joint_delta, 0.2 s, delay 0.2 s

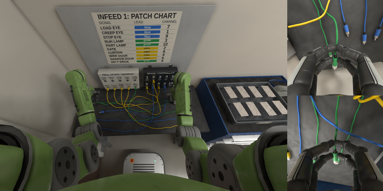R joints 3 4 30 74 127 138 104, 517 -221 67, 0 0 -100, 94 35 0, 0, tips 19 -7 144, 18 5 143, -18 11 144, -18 -11 144. L joints 22 12 20 82 117 151 85, 501 366 100, 0 1 -100, -98 18 0, 0, tips 19 6 143, 18 -4 142, -18 -11 144, -18 12 145. Torso joints 820. Base. Head 0 57. Camera 103 1 794, 54 0 -84, 0 -100 0

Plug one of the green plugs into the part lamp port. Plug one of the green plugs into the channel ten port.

R498551473483489514280500t500523486i500469478m500463476r500538475 L386437671425403615319500t499479487i500529480m500538475r500462475 T504 B500500500
